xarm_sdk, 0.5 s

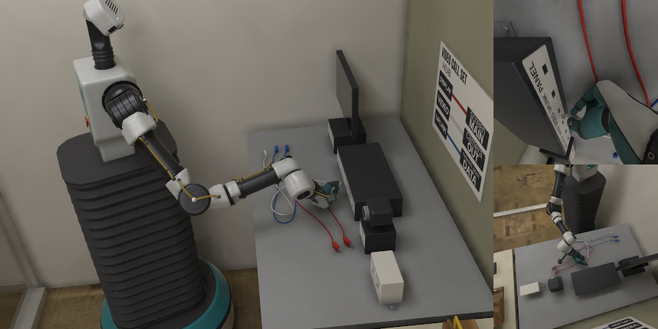R 604 -410 48, 87 48 -7, -6 -4 -100, 0, tips 15 37 124, 16 57 125, 6 45 65, -10 41 57, -22 41 52. Base. Camera -130 -1701 1192, 26 78 -57, 92 -38 -10
arm.set_servo_cartesian([603.6, -410.4, 48.1, -94.2, -0.1, -61.3])
arm.set_gripper_position(0)
arm.move_thumb(15.1, 37.4, 123.8)
arm.move_index(16.1, 57.2, 125.1)
arm.move_middle(6.4, 44.7, 64.9)
arm.move_ring(-10.3, 41.3, 57.4)
arm.move_little(-21.7, 41.1, 52.3)
base.move(0.0, 0.0, 0.0)

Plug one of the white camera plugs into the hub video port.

arm.set_servo_cartesian([601.7, -415.1, 45.2, -94.0, 2.0, -61.0])
arm.move_thumb(16.0, 43.4, 122.6)
arm.move_index(16.8, 52.2, 123.7)
arm.move_middle(6.3, 44.7, 64.8)
arm.move_ring(-10.4, 41.5, 57.3)
arm.move_little(-21.1, 40.3, 52.8)
